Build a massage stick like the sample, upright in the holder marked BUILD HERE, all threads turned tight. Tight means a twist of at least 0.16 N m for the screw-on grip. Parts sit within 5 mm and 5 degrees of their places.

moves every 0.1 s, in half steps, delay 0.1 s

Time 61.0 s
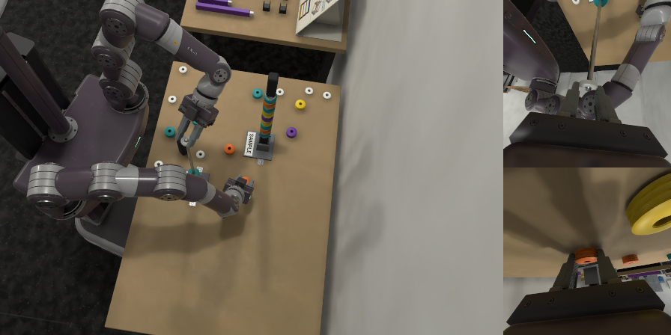C567 R509888398528571565408500539037e454790358 L462795390459571442582500442030e431714437

L498588500
L496598500
L498600500
L498600500
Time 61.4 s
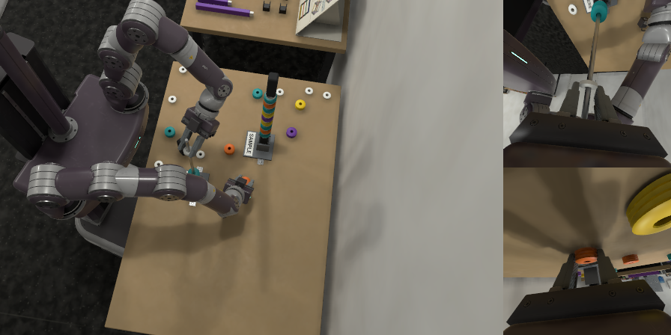C567 R509888398528571565408500539037e454790358 L462814390459570442581500442030e444720434

L498602500
L496602500
L498598500
L498590500
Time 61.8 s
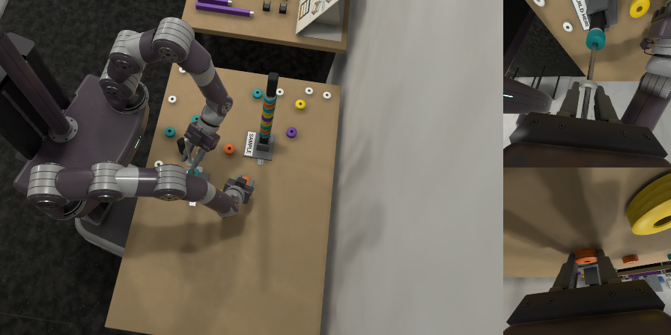C567 R509888398528571565408500539037e454790358 L462836390458570442581500442030e460732430

L498572500
L498550500500498498500
L498528500
L498512498500500498530
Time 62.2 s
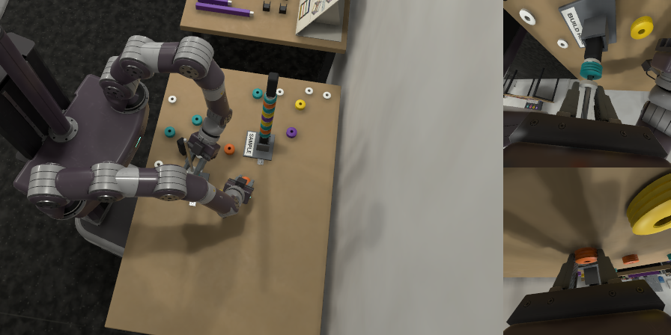C567 R509888398528571565408500539037e454790358 L462852390459570442581500442030e470745427

hold
L498500500500500500500
L498498500
hold
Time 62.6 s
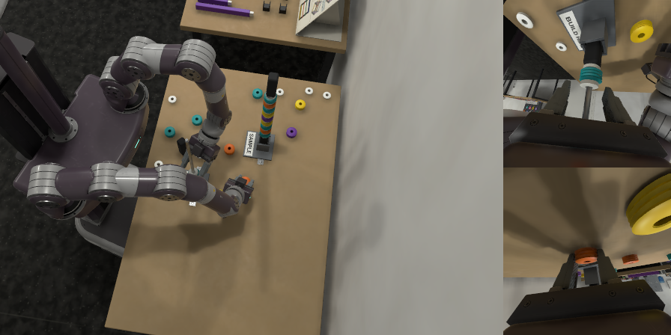C567 R509888398527571565408500539037e454790358 L462855390459571442582500442060e471747427

hold
L498498502
L505498510
L513496521
L522494539
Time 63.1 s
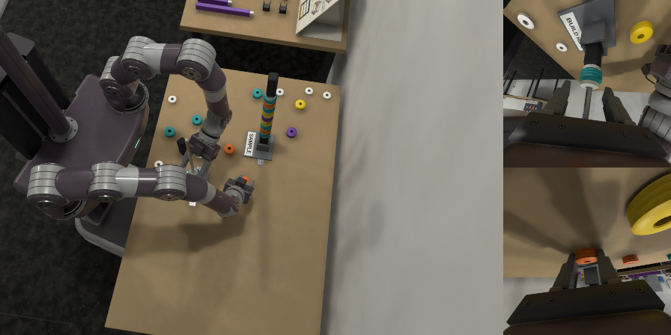C567 R509888398527571565408500539037e454790358 L462855390459571442582500442060e472747428

L527492556500498500500
L518486569500496500500
L500482578502492500500
L478480579502488500500
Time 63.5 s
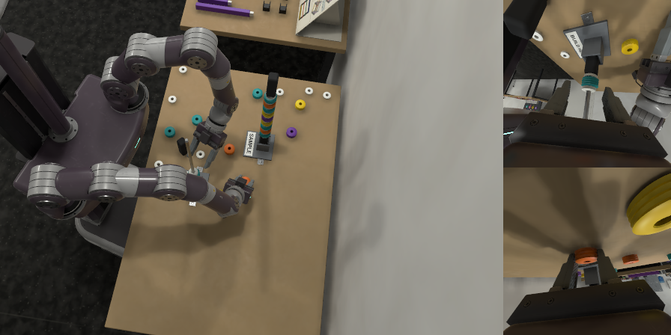C567 R509888398527571565408500539037e454790358 L467853400460570441582500443060e473746438

L462478572500484500500
L457480560500482500500
L459484546502482500500
L468488528502486500500
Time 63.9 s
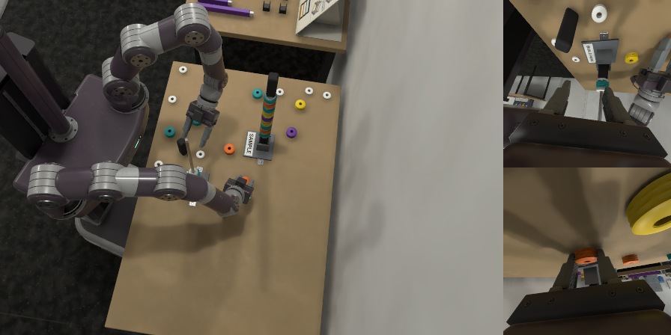C567 R509888398527571565408500539037e454790358 L462849418468570437589499454060e467740453

L479492517502490500500
hold
hold
hold
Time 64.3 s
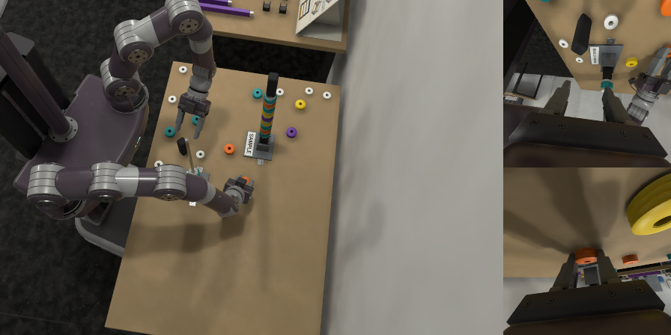C567 R509888398527571565408500539037e454790358 L457847423473571435592499462060e463738458

R498482500 L498502508500496500500
R496464498 L497506518500490500500
R492440494502498500500 L498510532500482500500
R489422489502496500500 L499514546500474500500
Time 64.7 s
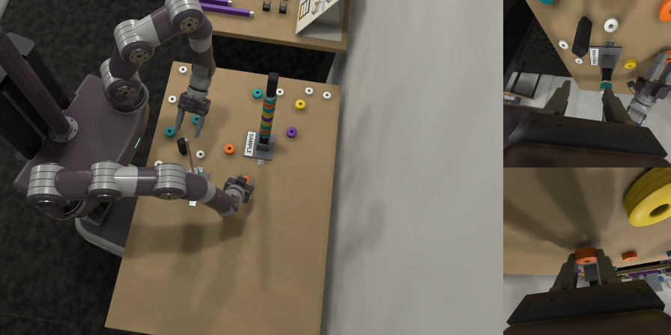C567 R509885398528571565408500539037e454786358 L457848425475571434594500465060e463739461

R483408483502494500500 L501520558500468500500
R479402477502494502500 L500522566500466500500
R477400473504492502500 L496522568500464500500
R475398473504492502500 L494524570502464498500
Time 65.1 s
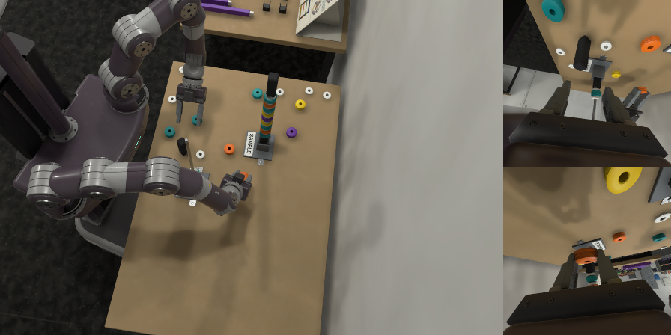C567 R506866394526570566407500537037e451769355 L458852437491570429599500487060e458743476

R471398472504494502500 L492524570502464498500
R469400474502494500500 L490522574502462498500
R469402474502494500500 L486522575502462498500
R467402476 L484522575502464498500
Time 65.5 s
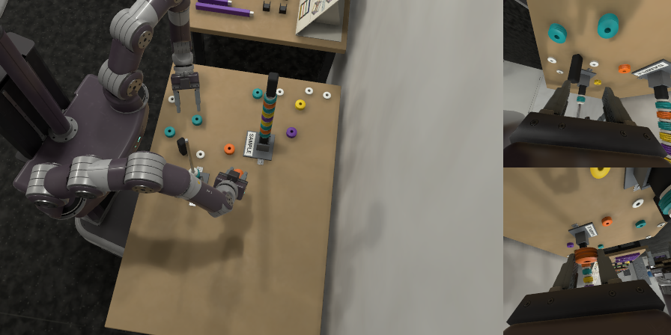C567 R501844388523569569406499533037e443751350 L457857453512570430599499515060e447748491

R463402476502498500500 L482520575502464498500
R461402478 L482520577502464500500
R461402480500500500500 L482522581502464500500
R459402480500502500500 L480522581502462498500
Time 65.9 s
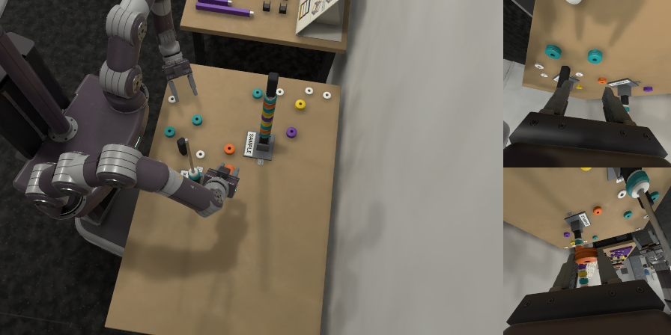C567 R494823383523568570405499532037e431736348 L453862470531570436591497542060e432753503

R455404484 L480520581502462500500
R451406487500500500500 L481520583502462500500
R444410493 L481522583502464500500
R438416501498498500500 L481524583500464502500
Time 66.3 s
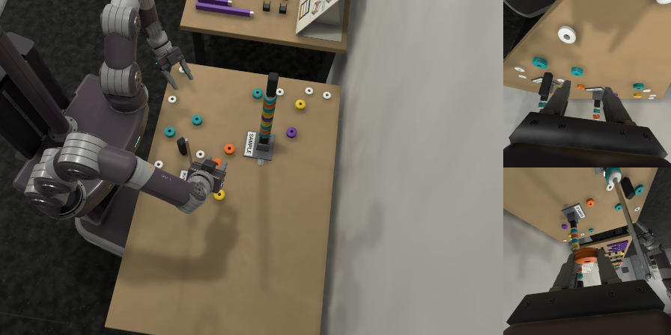C567 R484803380525568569406500534037e415722348 L449867488548570448576497565060e419759509

R429428514 L483524585500462502500
R422444528498496502500 L483524585500462502500
R433462546496494504500 L484526579498466504500
R455478558 L486526569498470504500
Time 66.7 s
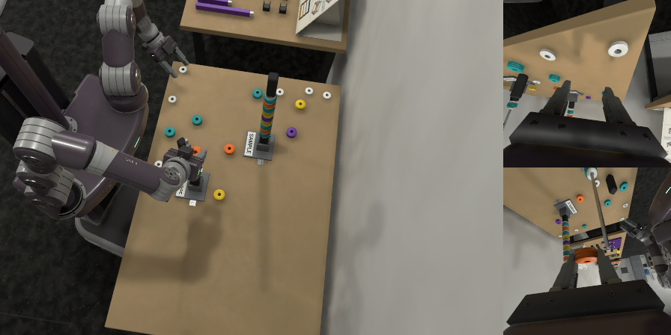C567 R469787383524569568406501533037e396714351 L445873507560570462555498584060e410765513

R481492551 L493526548500478502500
R498500536 L496522528502486500500
R503502516 L499512512
R502500502
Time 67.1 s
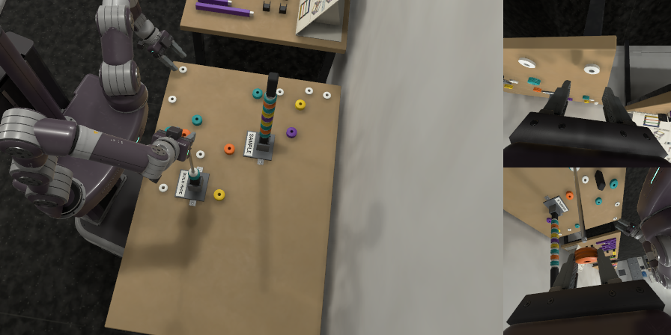C567 R464785394522571567405500531037e390712354 L443878518565570471540500592060e406772515

hold
hold
hold
hold
hold
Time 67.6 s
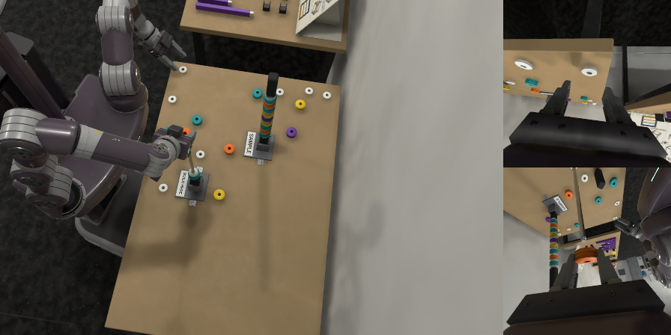C567 R464785394522571567405500531037e390712355 L443879519565571472540500592060e406772515

R502500496 L502498496
L504498496
hold
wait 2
R500506498 L502504498
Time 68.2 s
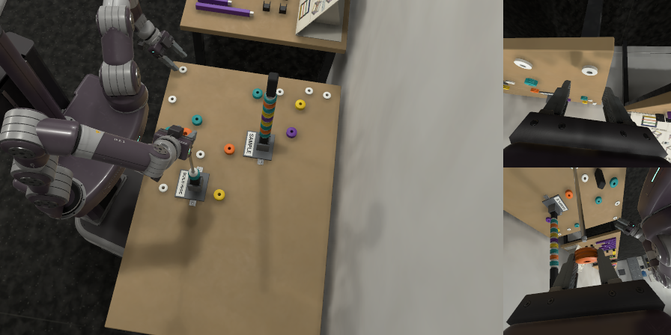C567 R464785394522571567405500531037e391712355 L443879518565571472540500592060e406772515

R500514498 L508510496
R502514498 L512520493
R500512498 L515530491
R500510498 L512530495
